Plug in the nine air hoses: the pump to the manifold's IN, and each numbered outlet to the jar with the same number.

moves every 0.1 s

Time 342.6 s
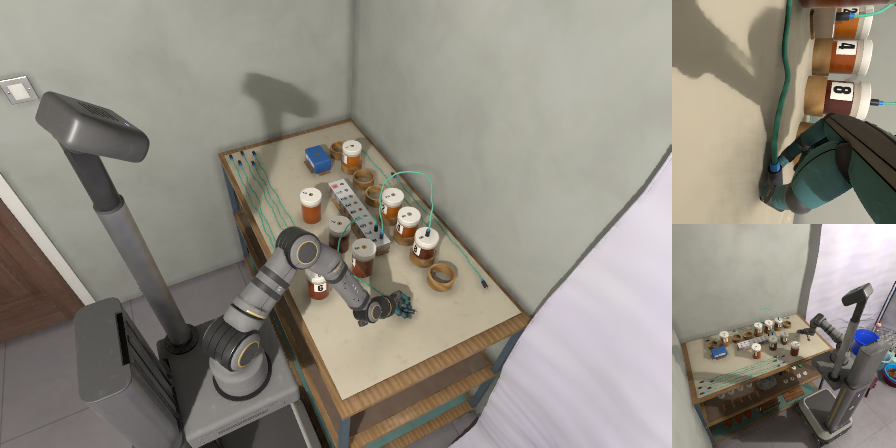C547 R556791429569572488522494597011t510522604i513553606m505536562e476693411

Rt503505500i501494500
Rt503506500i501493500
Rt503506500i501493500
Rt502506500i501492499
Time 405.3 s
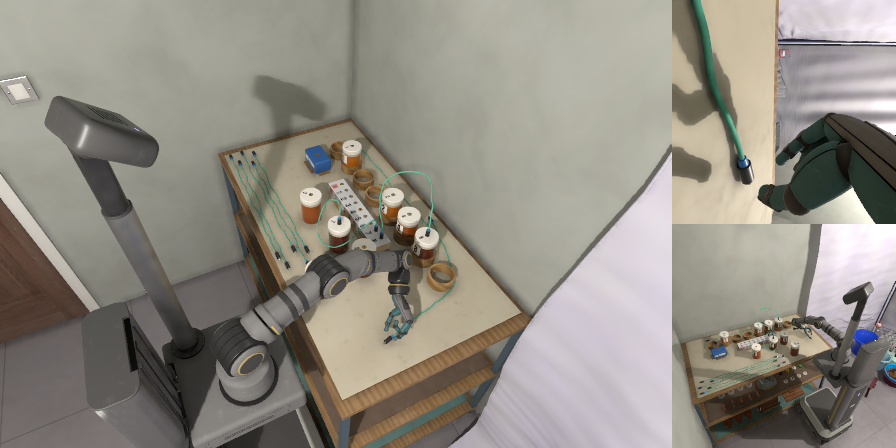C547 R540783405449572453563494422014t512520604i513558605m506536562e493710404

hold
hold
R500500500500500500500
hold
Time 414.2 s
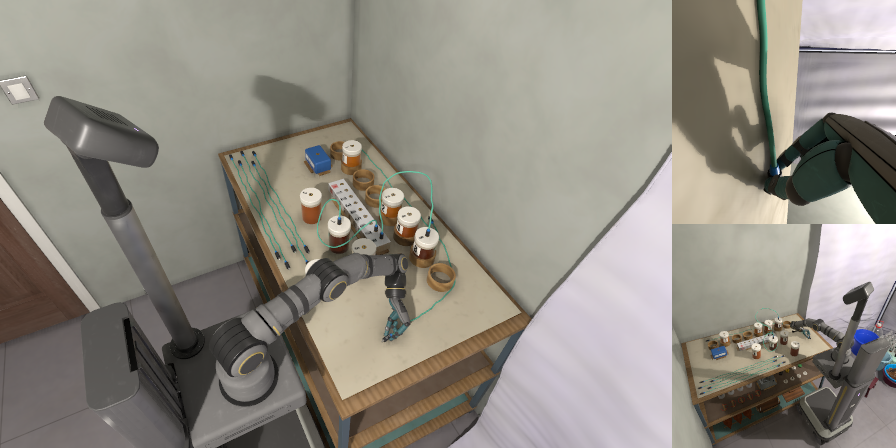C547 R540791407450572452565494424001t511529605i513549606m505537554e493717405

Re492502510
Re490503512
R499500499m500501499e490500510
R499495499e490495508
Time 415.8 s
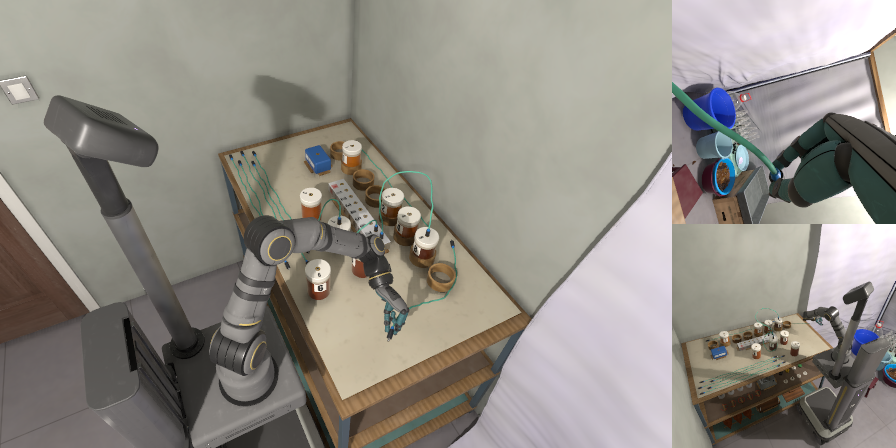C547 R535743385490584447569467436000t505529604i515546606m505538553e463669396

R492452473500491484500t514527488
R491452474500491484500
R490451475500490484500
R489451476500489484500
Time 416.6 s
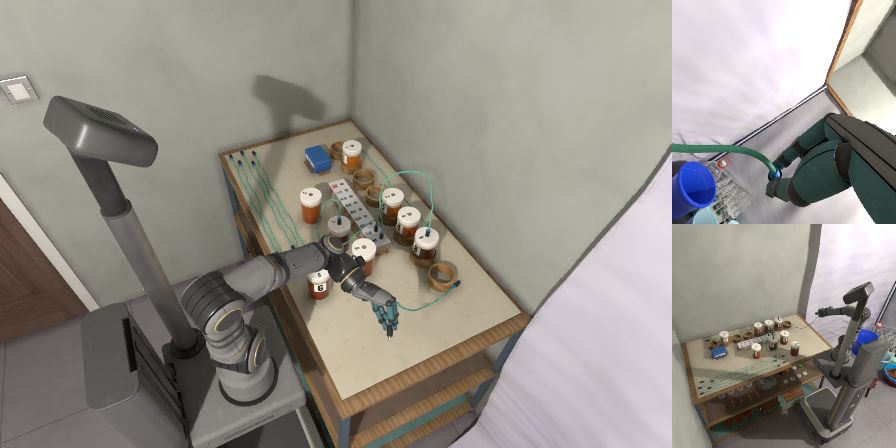C547 R528709369536580452566442453002t508528605i514546606m505538553e445657350

R484449483500488484500e477524431
R482449484500487484500e476530436
R482452486501488485500e477533445
R483457488500489487500t510529487i505475487e478531456
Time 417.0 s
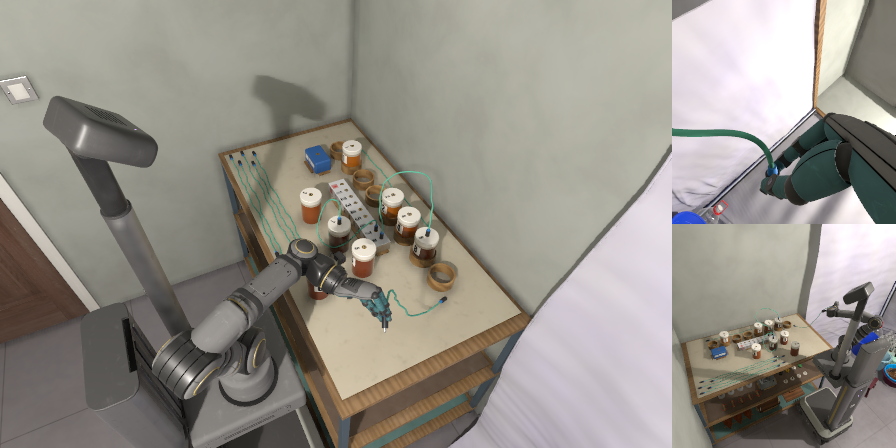C547 R523691364557572461561431462003t515527605i514547606m505538553e437666327

R486466492500491490500e483527469
R490475494500493492500t503529487e488521478
R494484496500496495500
R498491498t496526489i505477489
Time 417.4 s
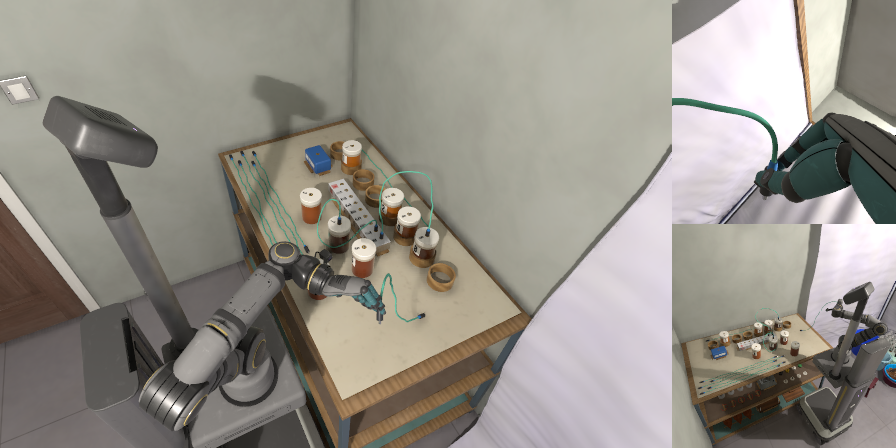C547 R519682362567566466557425467001t521528605i513547606m505538553e432675317

Rt494518493i503484493
Rt493514495i502487495
hold
hold
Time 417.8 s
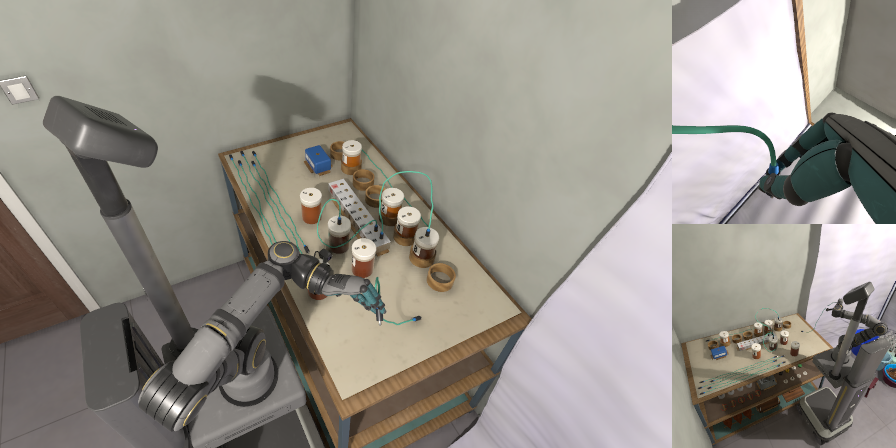C547 R519682362567566465557425467003t515527605i513548606m505538553e432675317

hold
hold
R502501501
R503501501
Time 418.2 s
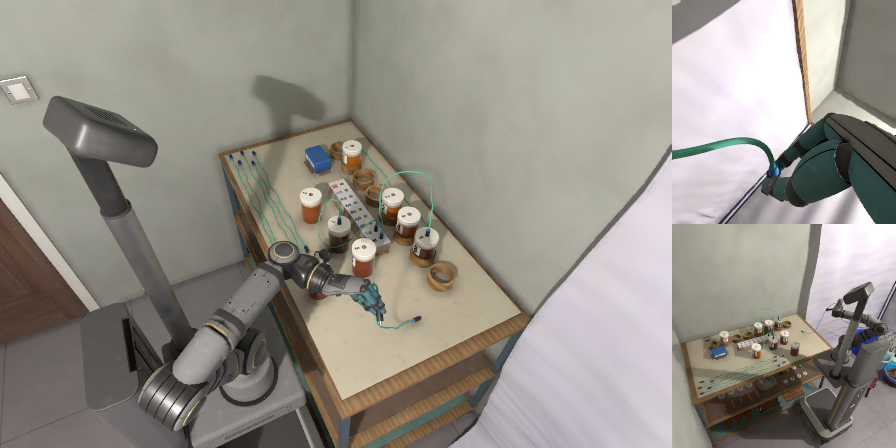C547 R519682362567566465557425467003t512527605i513548606m505538553e432675317

hold
R502500501
hold
hold
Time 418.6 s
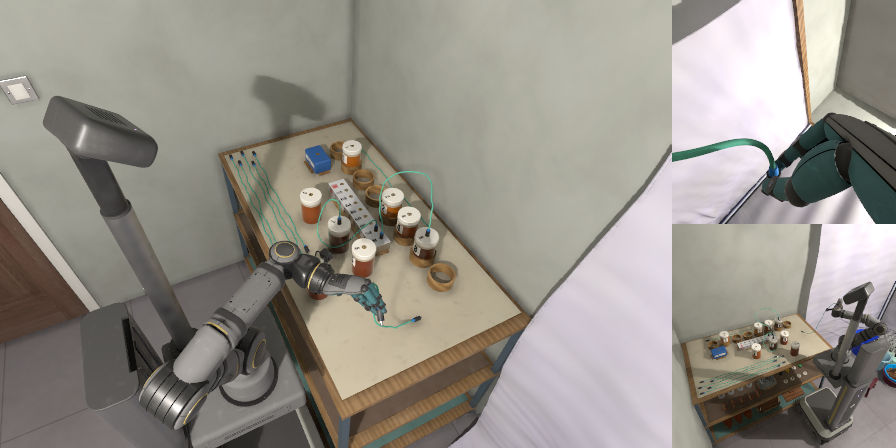C547 R520682363567566465557425467003t512527605i513548606m505538553e432674318

R501500500
hold
hold
hold
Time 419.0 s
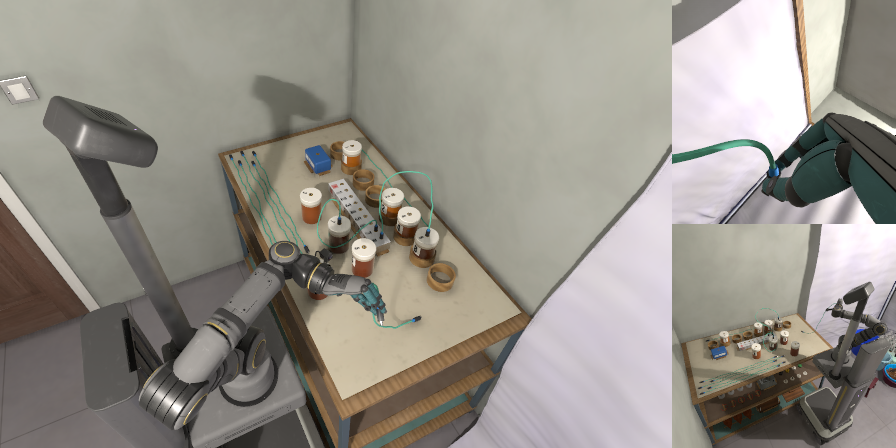C547 R519682363567566465557425467003t512527605i513548606m505538553e432674318

hold
hold
hold
hold
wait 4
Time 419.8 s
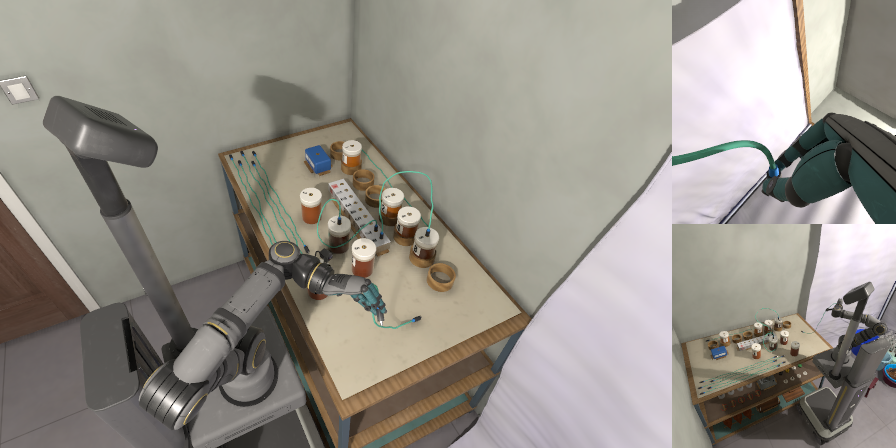C547 R519682363567566465557425467003t512527605i513548606m505538553e432674318

hold
Rt502515495i503485494
hold
hold
hold
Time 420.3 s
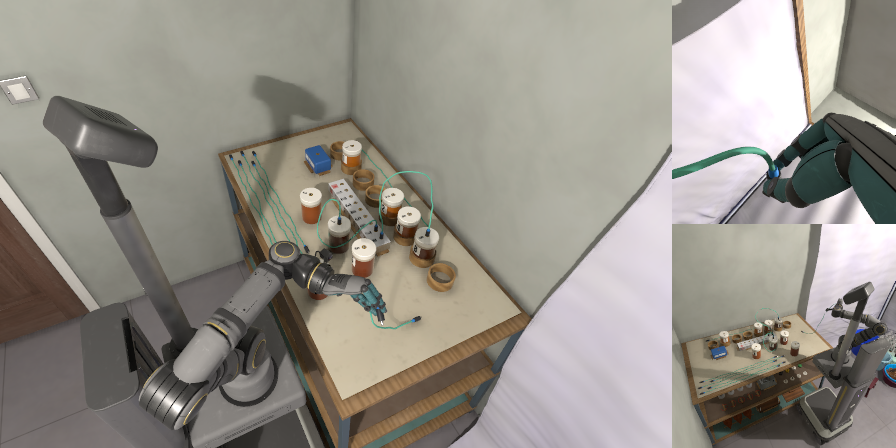C547 R519682363567566465557425467003t510527605i515547606m505538553e432674318

hold
hold
hold
hold
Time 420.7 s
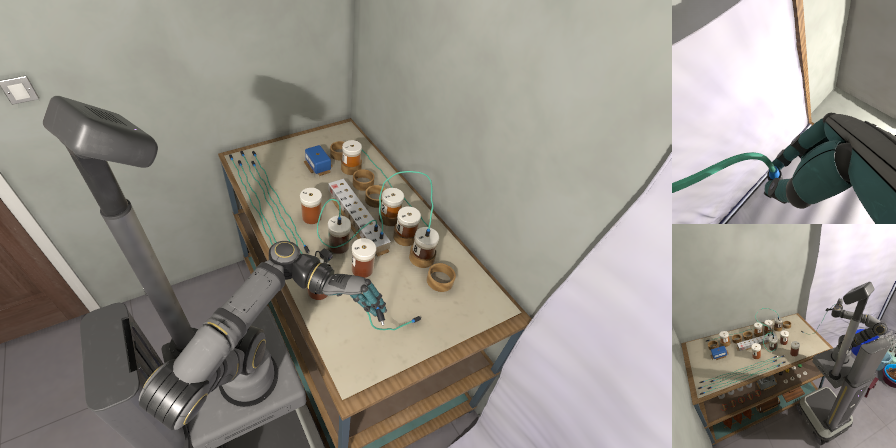C547 R519682363567566465557425467003t509527605i515547606m505538553e432674318

hold
Rt506516496
hold
hold
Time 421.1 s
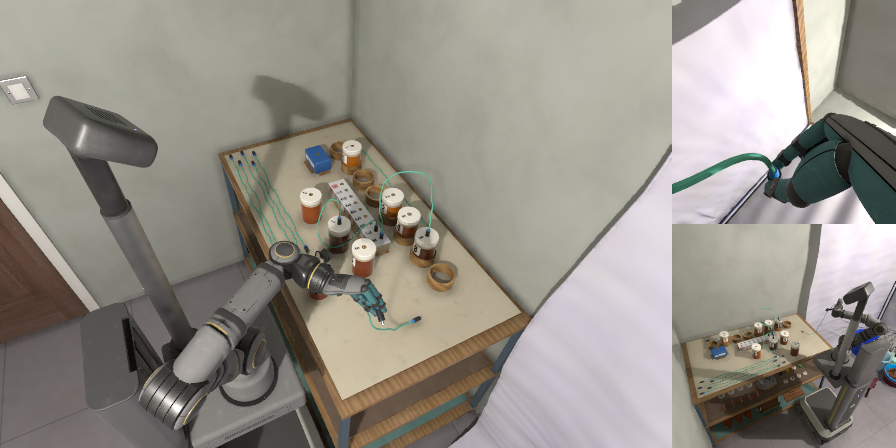C547 R519682363567566465557425467003t509527605i515547606m505538553e432674318

hold
hold
hold
hold
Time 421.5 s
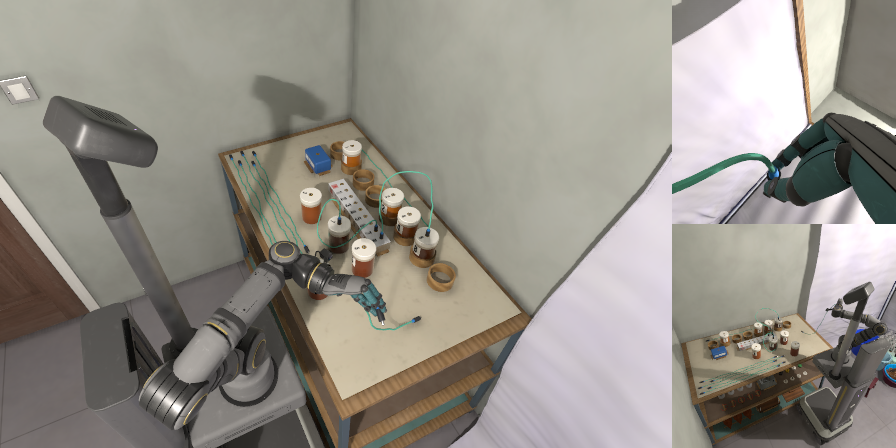C547 R519682363567566465557425467003t510527605i515547606m505538553e432674318

Rt507516495i501487495
hold
hold
hold
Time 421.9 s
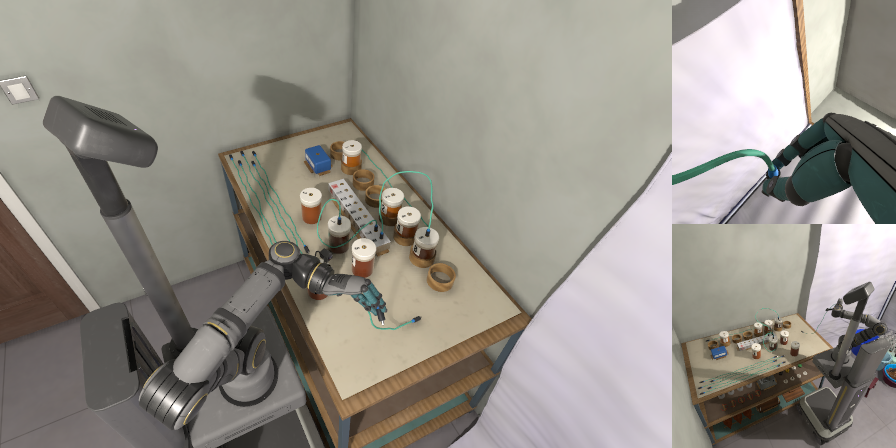C547 R519682363567566465557425467003t511527605i516547606m505538553e432674318

hold
hold
hold
hold
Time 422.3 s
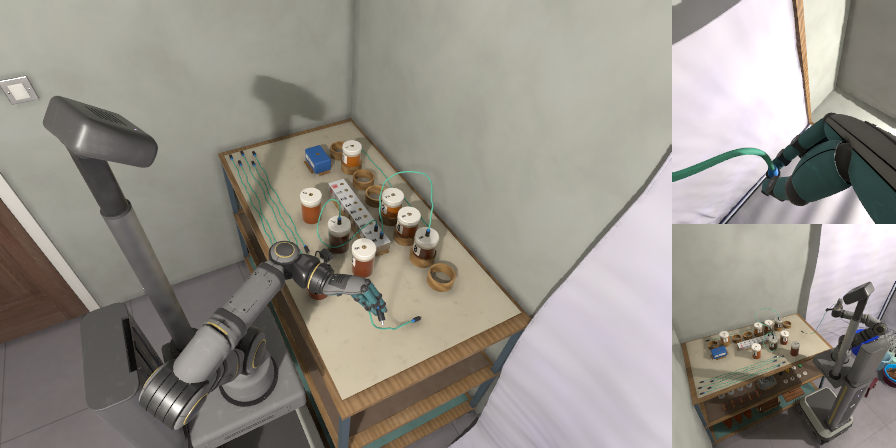C547 R519682363567566465557425467003t512527605i516547606m505538553e432674318

hold
hold
hold
hold
hold
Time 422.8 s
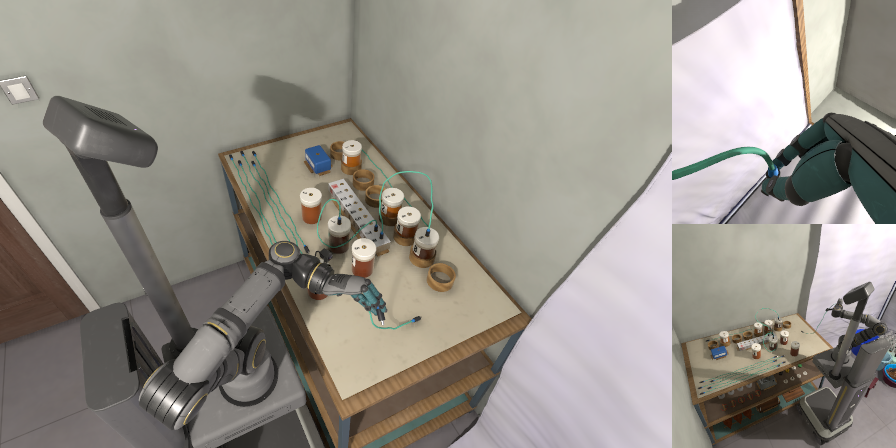C547 R519682363567566465557425467003t512527605i516547606m505538553e432674318

hold
hold
hold
hold
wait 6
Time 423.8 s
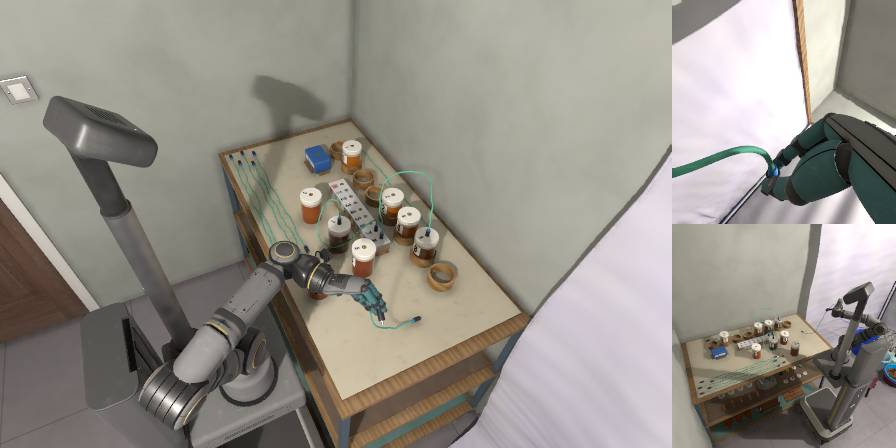C547 R519682363567566465557425467003t512527605i516548606m505538553e432674318

hold
hold
Rt506516495
hold
hold
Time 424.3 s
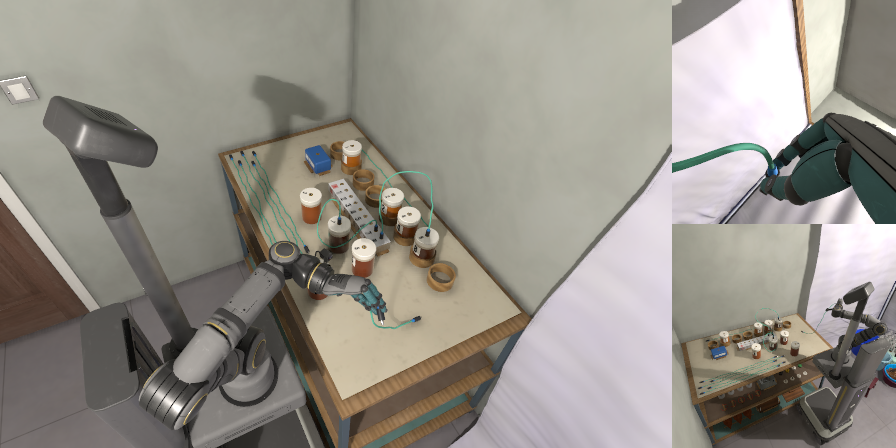C547 R519682363567566465557425467003t514527605i516548606m505538553e432674318

hold
hold
Rt502517495
hold
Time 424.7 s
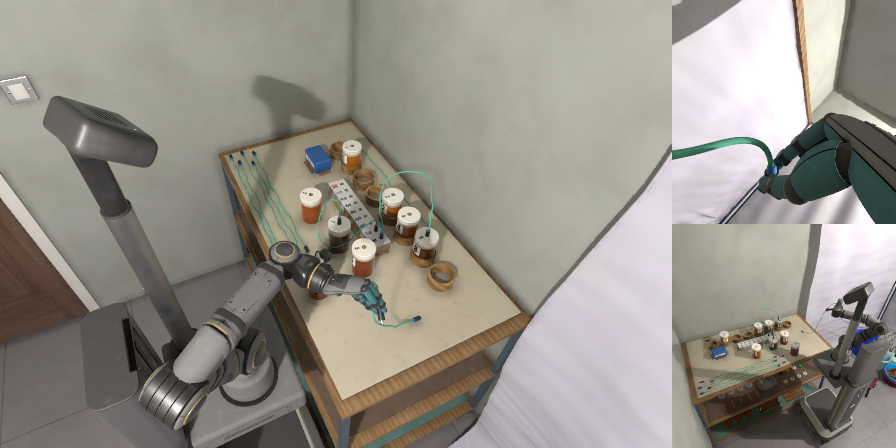C547 R519682363567566465557425467003t515527606i516548606m505538553e432674318

hold
hold
hold
hold
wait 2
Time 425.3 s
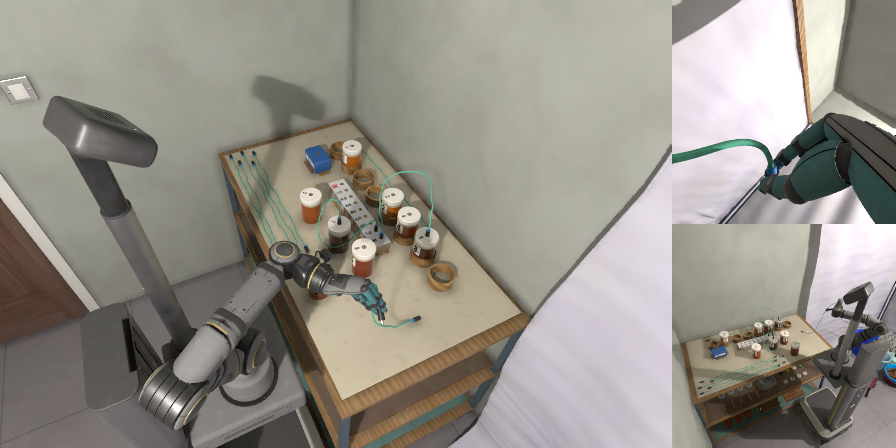C547 R519682363567566465557425467003t514527606i516548606m505538553e432674318

hold
hold
Rt501516495
hold
hold
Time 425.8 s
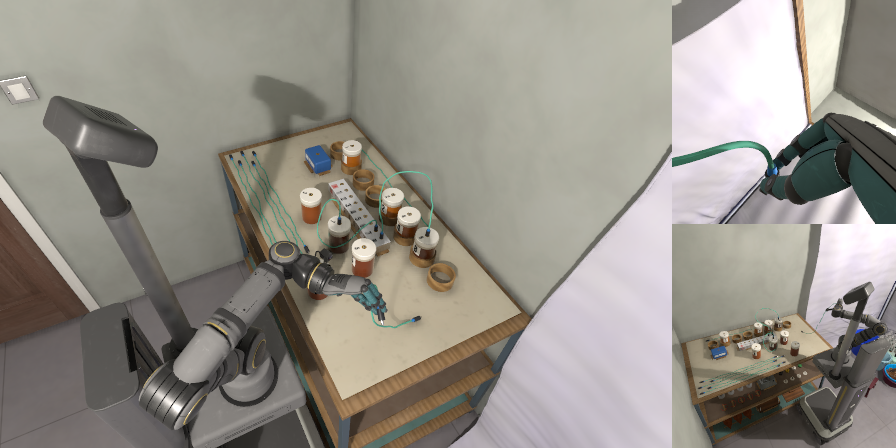C547 R519682363567566465557425467003t513527606i516548606m505538553e432674318

hold
hold
hold
hold
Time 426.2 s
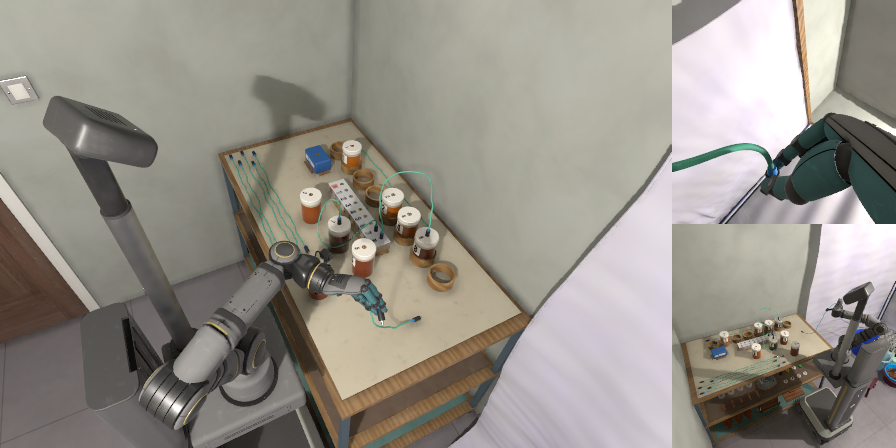C547 R519682363567566465557425467003t513527606i516548606m505538553e432674318

hold
hold
hold
hold
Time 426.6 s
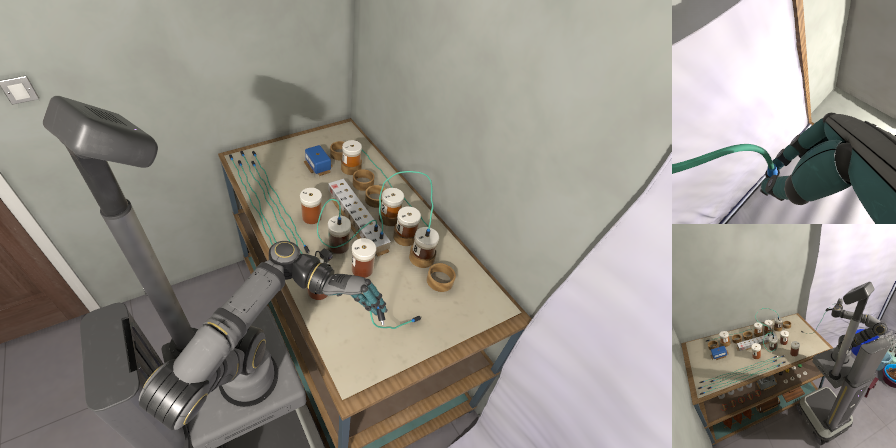C547 R519682363567566465557425467003t513527605i516548606m505538553e432674318

hold
hold
hold
hold
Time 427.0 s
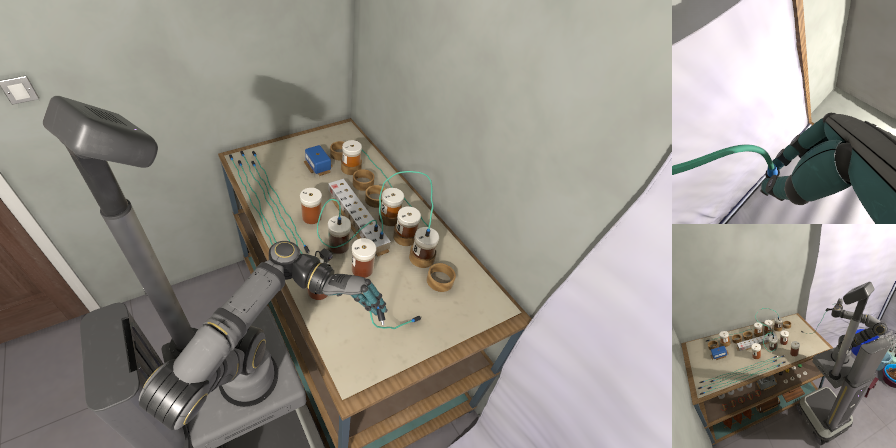C547 R519682363567566465557425467003t512527605i516548606m505538553e432674318

hold
hold
hold
hold
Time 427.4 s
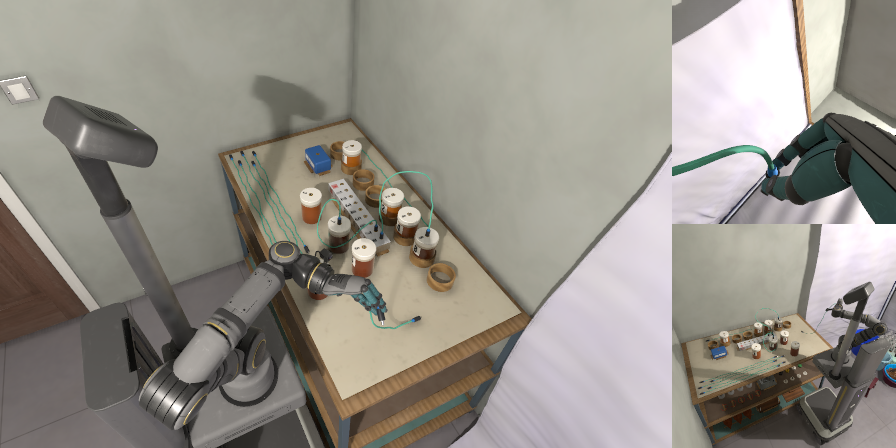C547 R519682363567566465557425467003t512527605i516548606m505538553e432674318

hold
hold
hold
hold
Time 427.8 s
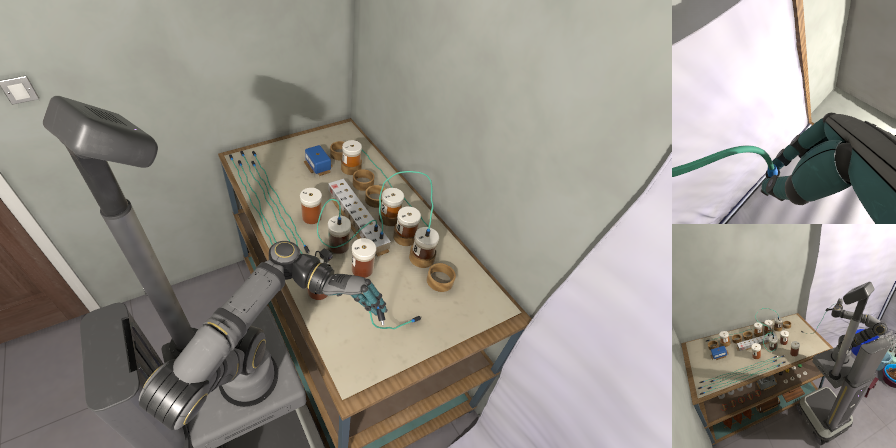C547 R519682363567566465557425467003t512527605i516548606m505538553e432674318

Rt504516495
hold
hold
hold
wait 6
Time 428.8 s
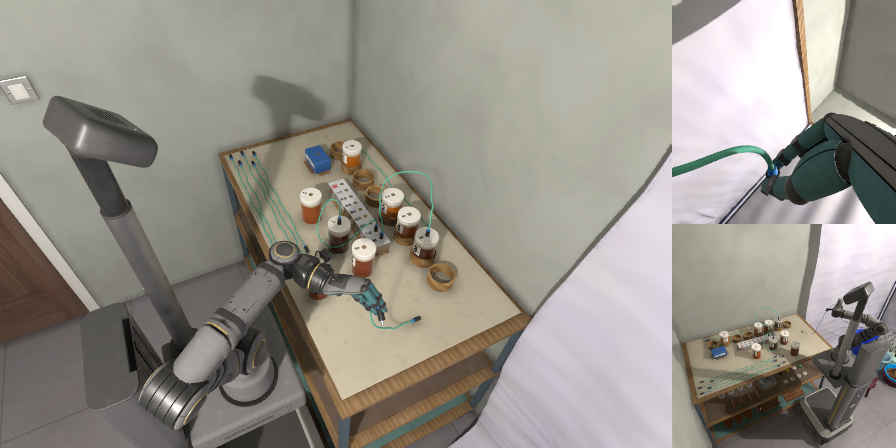C547 R519682363567566465557425467003t512527605i516548606m505538553e432674318

hold
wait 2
R502507508503500499500
R503515517506502499500
R504527531510503498500
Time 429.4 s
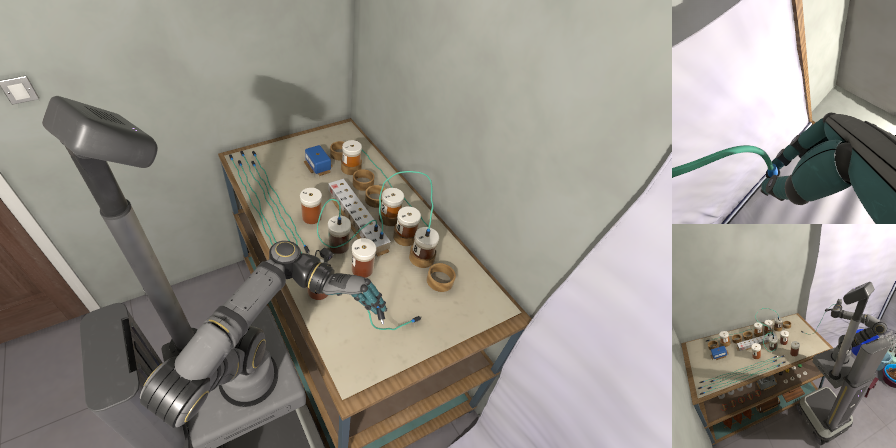C547 R520684365567566467556425464003t512527605i516548606m505538553e433673319

R504534540513504497500
R501539546515504497500
R498540548515504497500t505519493i501484493
R494540549515503498500t505522492i501481492
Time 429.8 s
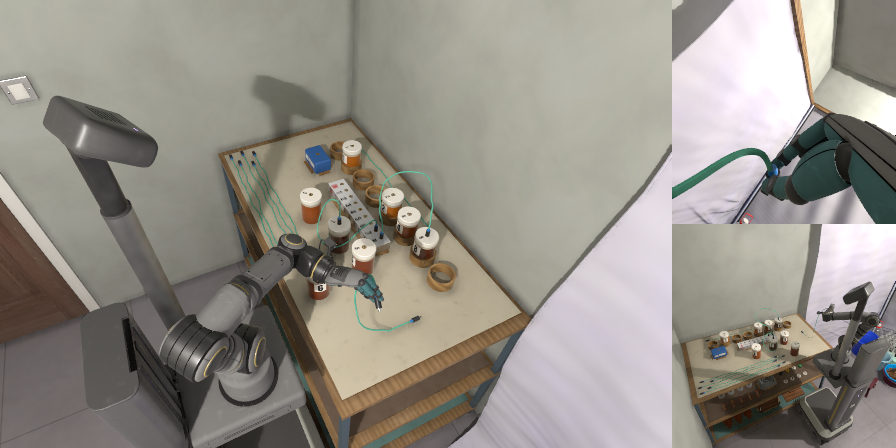C547 R520697380568569474551430450003t512527605i516548606m505538553e440662335

R491539550516502499500t506524490i502479490
R488539549516501500500t506525489i501476488
R485538548517501500500t506527488i503474487
R483538548517500501500t506529487
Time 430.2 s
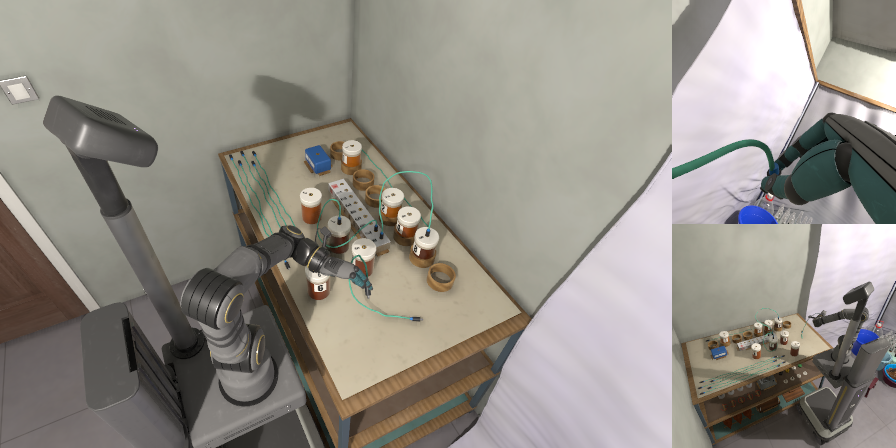C547 R516711397569571486549440437002t514528605i513548606m505538553e445656354

R481536548517499502500t504528487
R479535548517499503500
R476534547517498504500
R474533547518498504500
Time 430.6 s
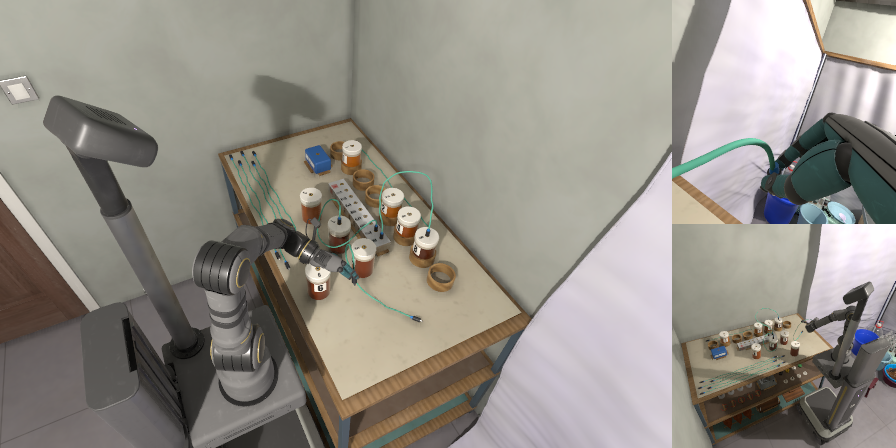C547 R508723415567574501551455427002t514529605i513548606m505538553e446656370

R473532546518497505500
R471531545518497505500t503527488i506473486
R469531544517497505500
R468532543517497505500e490510529
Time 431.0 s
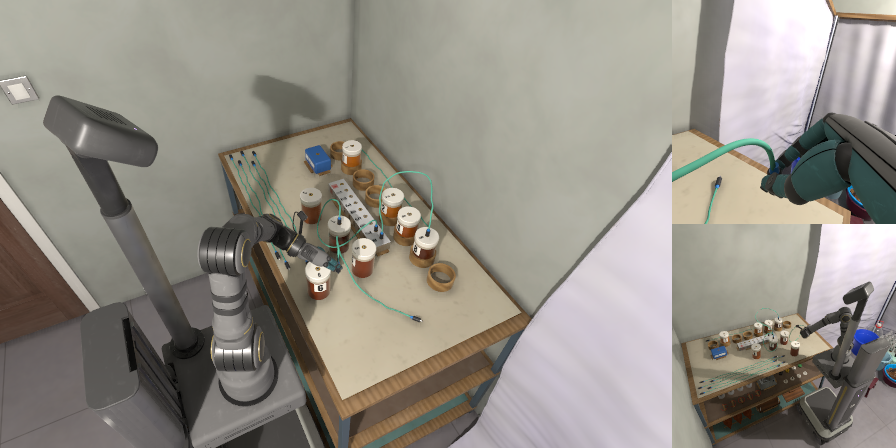C547 R498735431563575519555474421002t514529605i513548606m505538553e444659382

R468532541517498506500
R471530535515498505500t502527488
R476527528512498505500
R483522520508498503500
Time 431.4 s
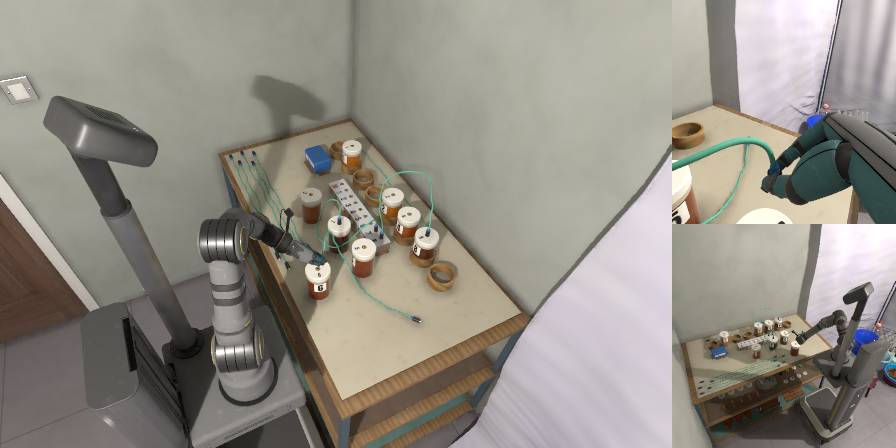C547 R487745445559574533557491418002t513529605i513548606m505538553e441663391

R488517514506498503500
R494510507t502524490i505475488
Rt500517494i503482493
Rt500514496i502485495
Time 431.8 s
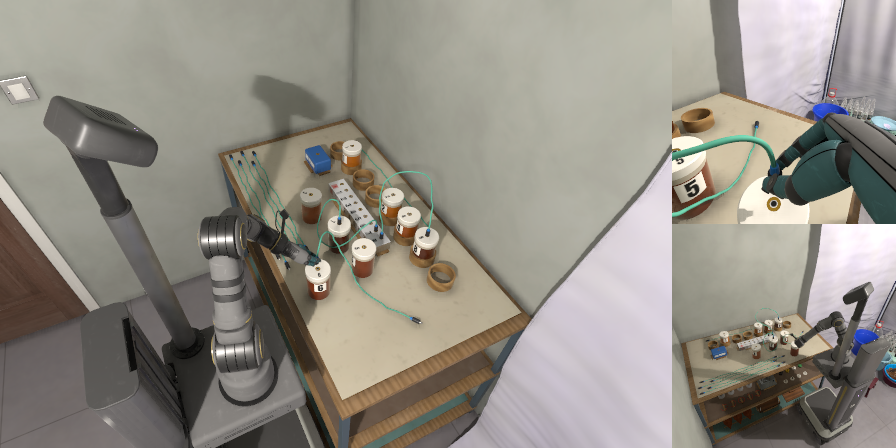C547 R484750449556573538559497419002t512529605i514548606m505538553e440664394

R501499499i502485494
Rt504514496
Rt505515495
hold
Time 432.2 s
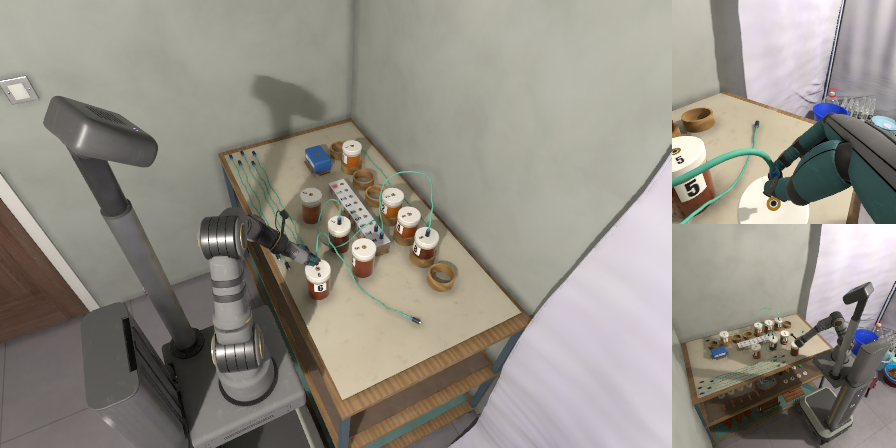C547 R484750449556573538559497419003t510527605i513548606m505538553e440664394

R501499499
R501499498
hold
hold
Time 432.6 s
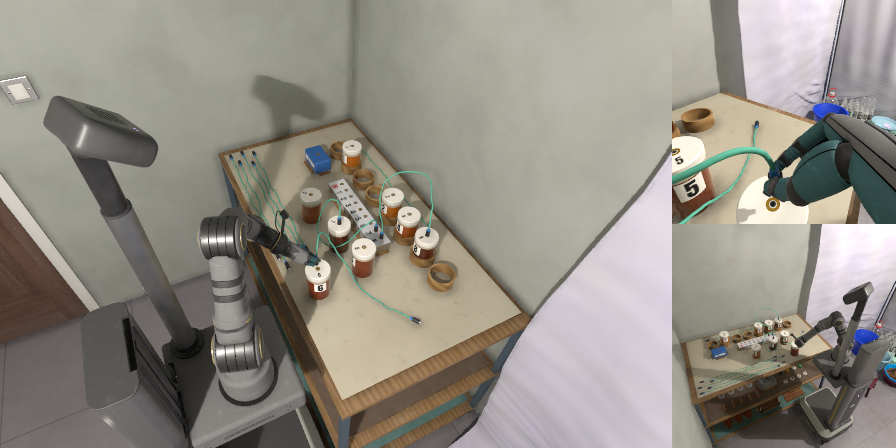C547 R484750448556574538559497419003t510527605i513548606m505538553e440664394

hold
R502501499503500500500
R503503499505500501500
R503506498508500501500
R503507498508501502500
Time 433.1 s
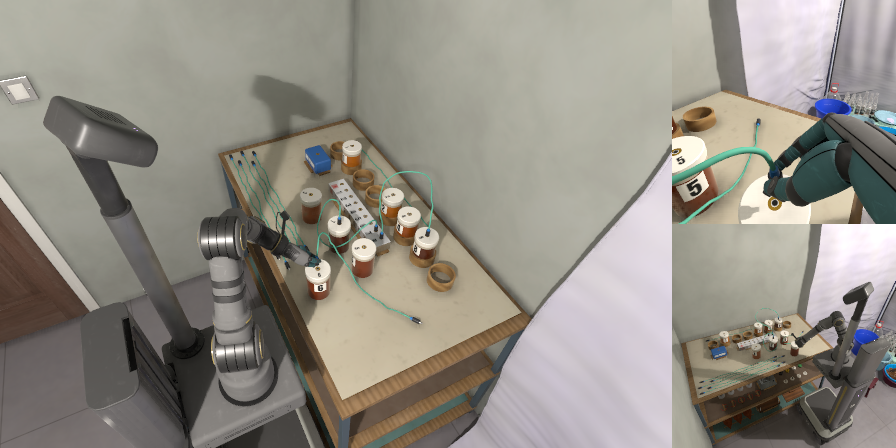C547 R484751448556572541559501419003t510527605i513548606m505538553e440664393

R503509499506500501500
R503510499504500501500
R502510499
R501507499
